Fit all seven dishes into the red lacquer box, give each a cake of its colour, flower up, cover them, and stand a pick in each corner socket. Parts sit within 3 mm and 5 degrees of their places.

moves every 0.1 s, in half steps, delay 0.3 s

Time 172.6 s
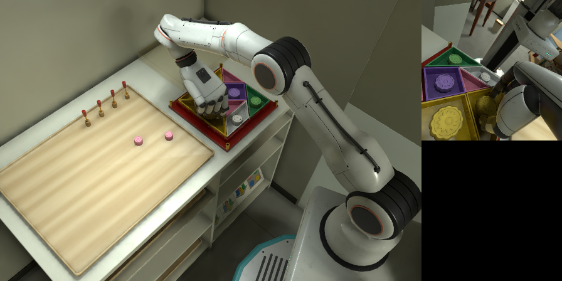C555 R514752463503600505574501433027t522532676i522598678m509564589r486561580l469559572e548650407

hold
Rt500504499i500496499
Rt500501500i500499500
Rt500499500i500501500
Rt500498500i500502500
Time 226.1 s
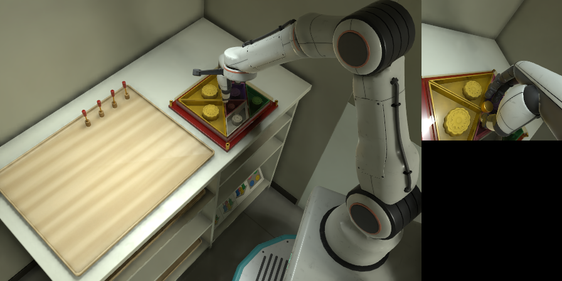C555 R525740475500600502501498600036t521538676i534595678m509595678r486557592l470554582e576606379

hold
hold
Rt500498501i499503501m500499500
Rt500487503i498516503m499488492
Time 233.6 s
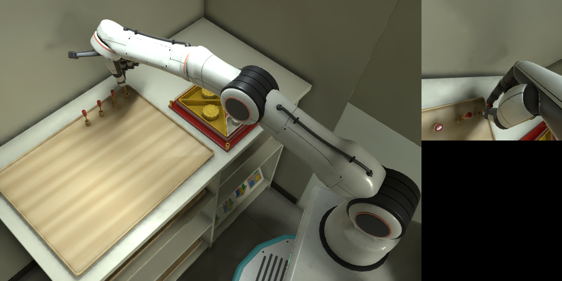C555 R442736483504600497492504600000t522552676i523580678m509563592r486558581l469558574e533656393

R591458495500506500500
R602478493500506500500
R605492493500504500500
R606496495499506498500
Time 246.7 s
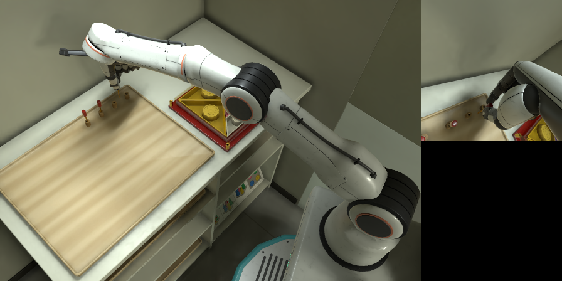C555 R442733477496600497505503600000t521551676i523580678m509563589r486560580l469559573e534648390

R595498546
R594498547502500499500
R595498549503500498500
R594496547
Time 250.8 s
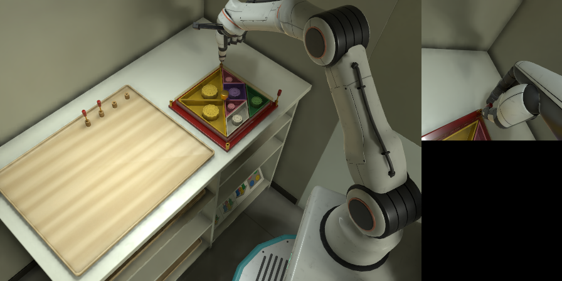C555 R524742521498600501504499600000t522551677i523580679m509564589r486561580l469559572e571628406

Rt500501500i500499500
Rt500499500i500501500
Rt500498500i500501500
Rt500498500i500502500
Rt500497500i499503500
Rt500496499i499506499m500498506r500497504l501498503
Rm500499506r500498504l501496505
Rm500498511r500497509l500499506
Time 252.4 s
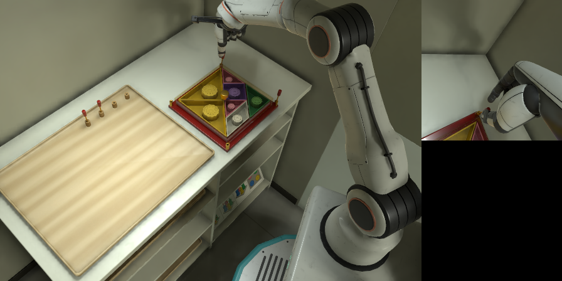C555 R522735519498600501504499600008t522545676i522588678m509562602r486558591l469556581e571625404

R410496443501498502500m500500501
R410496443
R412496444
R411498445500498500500
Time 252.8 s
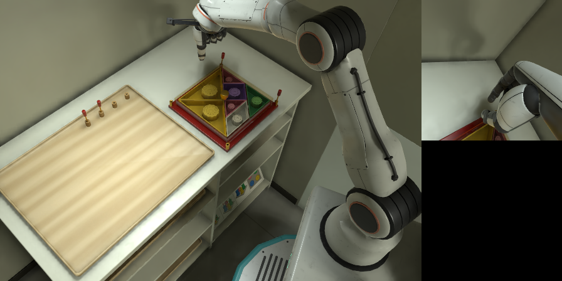C555 R501730507497600502503498600008t522545676i522588678m509562605r486557594l469556584e563623397

R410500443
R410498443501498502500
R412498444
R414498446501498502500
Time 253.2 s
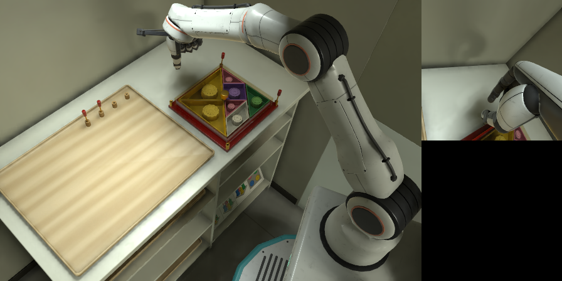C555 R481730495497600502502498600008t522545676i522588678m509562605r486557594l469556584e554626393

R412498447
R411500445501498502500
R411500445
R411498445501498502500
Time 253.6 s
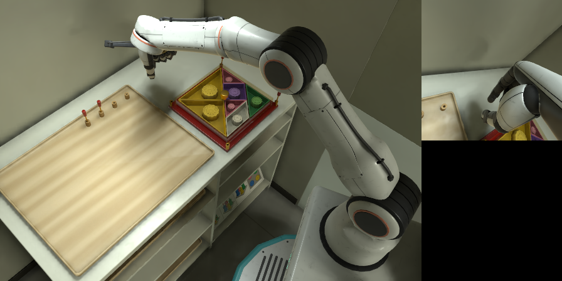C555 R464730484497600503502497600008t522545676i522588678m509562605r486557594l469556584e548629389

R411498445
R412502447501498502500
R416508449
R432516457501498502500
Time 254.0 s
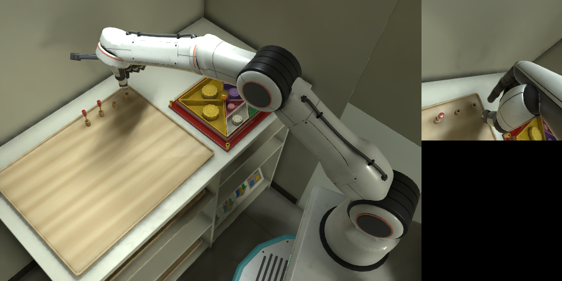C555 R441730471496600504501496600008t522545676i522588678m509562605r486557594l469556584e535640384

R452522470
R475520485
R492508496
hold
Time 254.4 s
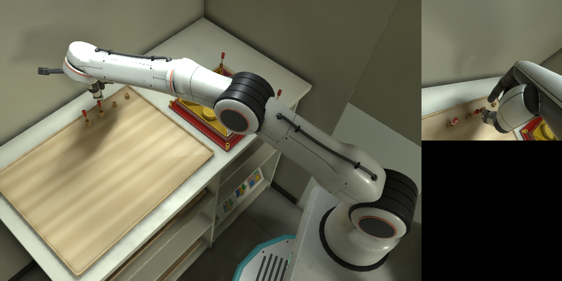C555 R426734461496600505500495600008t522545676i522588678m509562605r486557594l469556584e526654381

hold
hold
hold
hold
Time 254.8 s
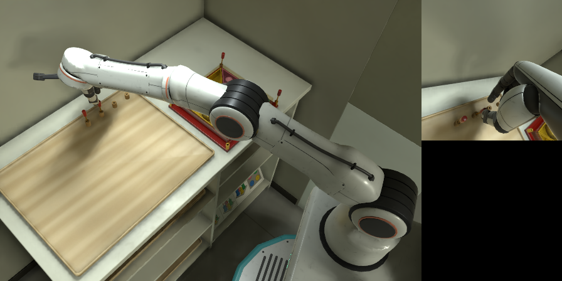C555 R425735461495600505500495600008t522545676i522588678m509562605r486557594l469556584e526656381

R504498502
hold
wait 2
R503516498502500499500
R504532495503500498500
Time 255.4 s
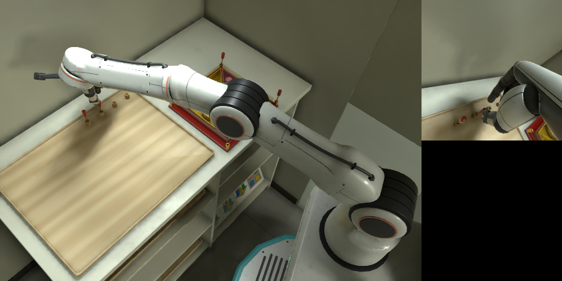C555 R425735461495600505500495600008t522545676i522588678m509562605r486557594l469556584e526656381

R502540496
R502530499
R503518501
hold
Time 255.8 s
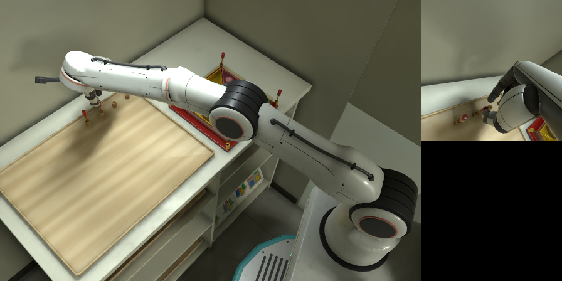C555 R425740461496600506500494600008t522545676i522588678m509562605r486557594l469556584e525658381

hold
R502498499
Rt500501500i500499500
Rt500503500i500496500
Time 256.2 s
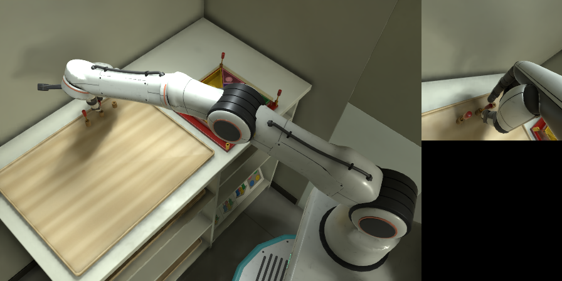C555 R425743461496600506500494600008t522545676i522588678m509562605r486557594l469556584e525659381

hold
Rt500503500i500496500
Rt499503500i500496500
Ri500496500
Rt500503500i501496500
Rt500500501i500498500
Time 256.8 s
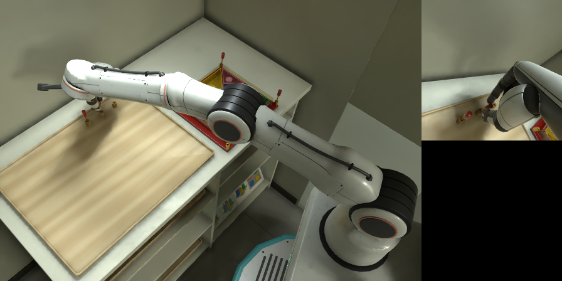C555 R425743461496600506500494600003t522549676i522583678m509562605r486557594l469556584e524659381

Rt501502499i501497499m500500499r500500499
Rt501506498i501494498m500500496r500500496l501500497
Rt501509497i501492497m500499495l501501496
Rm500500495r500500496
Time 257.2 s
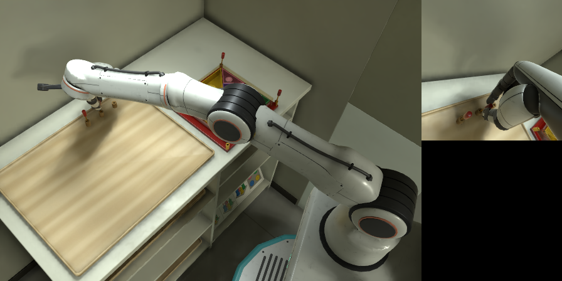C555 R425743461496600506500494600000t521550677i523581678m509562605r486557594l469556584e524659381

Rt501509497i501492497m500500495r500500496l501501496
Rm500500496r500500496
Rt501509498m500500496r500501496l501501497
R502494499m500500496r500501496l500501497
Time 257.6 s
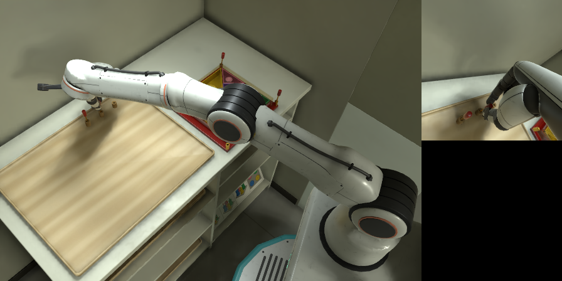C555 R425743461496600506500494600000t521551676i523579678m509562600r486557590l470557580e524659381

R503476498
R507458495m500500496r499501496l500501497
R526448492
R550456485m500501496r499501497l500501497
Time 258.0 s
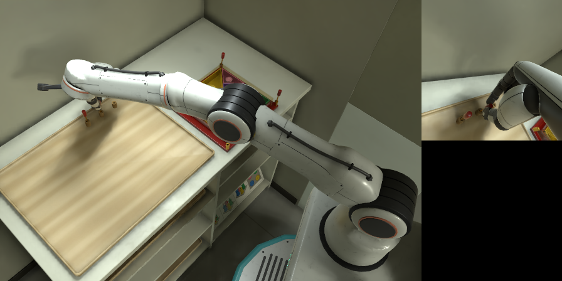C555 R425743461496600506500494600000t521551676i523579677m509562595r486557585l470558577e524659381

R571466480499498498500
R585482475m500501498r500502499l500500499
R597492474
R604496471496500498500
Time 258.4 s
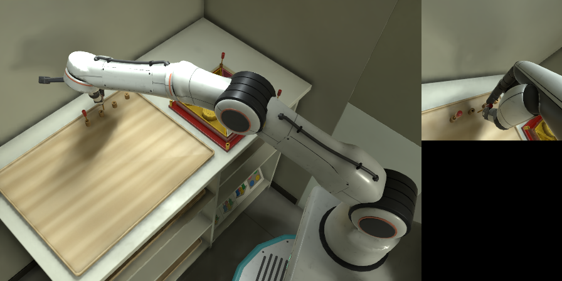C555 R432733459496600507499493600000t521551676i523579678m509563591r486558581l469559573e532640378

R608498469r499502499
R606498470
R606498470498500497500
R609500471497500495500
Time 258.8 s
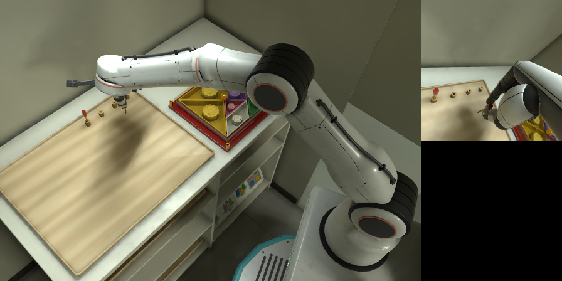C555 R453732453496600505498495600000t521551676i523579678m509564590r486560580l469559572e546621374

R609500471
R608500469
R608498469496500498500
R606498470495500496500
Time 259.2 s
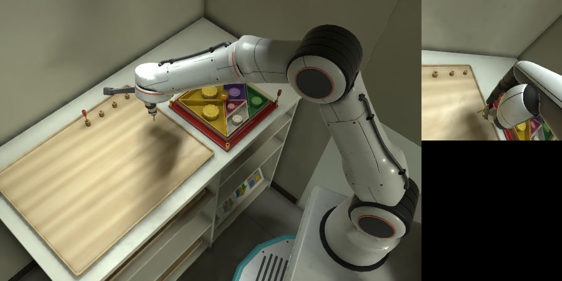C555 R476732446497600504497496600000t521551676i523579678m509564590r485561580l469559572e560609369

R607500472
R609500471
R606502470498500497500
R602504471
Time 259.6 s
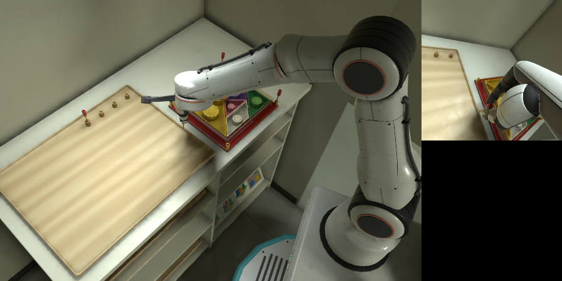C555 R499732439497600503497497600000t521551676i523579678m509564590r485561580l469559572e576601362

R583510476498500497500
R561516482
R533514492498500497500
R513506498
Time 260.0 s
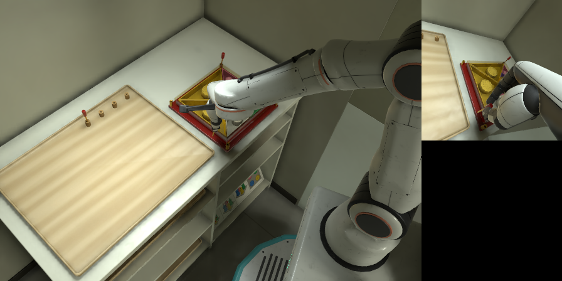C555 R521733433498600502497498600000t521551676i523579678m509564590r485561580l469559572e590597354

hold
hold
hold
hold
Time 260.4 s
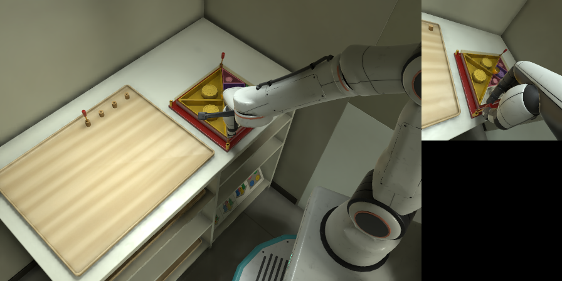C555 R528735431499600501496499600000t521551676i523579678m509564590r485561580l469559572e591597354

hold
R500500500
hold
hold
R502502499
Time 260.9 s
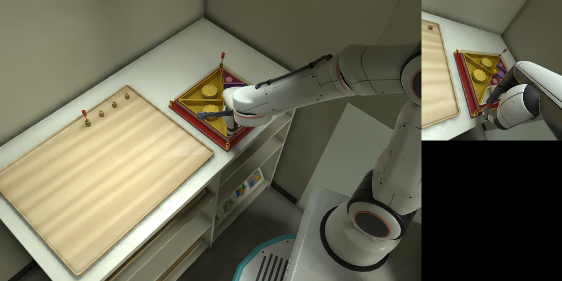C555 R527735431499600501497499600000t521551676i523579678m509564590r485561580l469559572e591597354

R502508499501500497500
R501514497
R499514498
R500514500
R501516502
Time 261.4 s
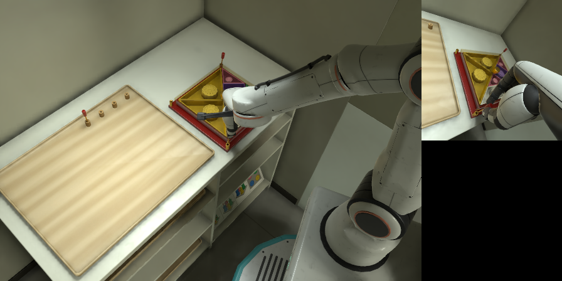C555 R527736431501600501496499600000t521551676i523579678m509564590r485561580l469559572e589597355

R502518499
R502516499
R502516499
hold
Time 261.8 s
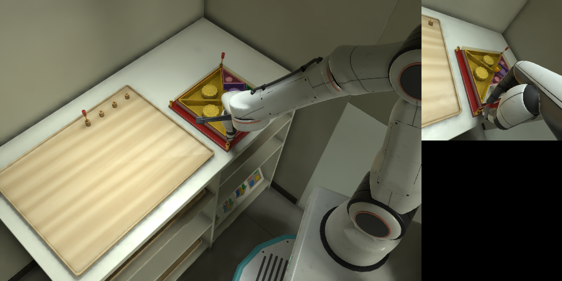C555 R527740431501600501497499600000t521551676i523579678m509564590r485561580l469559572e587598357

hold
hold
hold
Rt500505499i500496499
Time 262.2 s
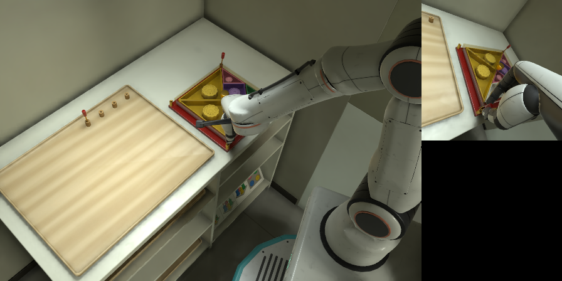C555 R527742431501600501496499600000t521551676i523579677m509564590r485561580l469559572e585598358

Rt500499500i500499500
Ri500501500
Rt500498500i500502500
Rt501499500i500503500
Rt500498500i499503500
Rt500498500i499503500m500500501r500500501l500500501
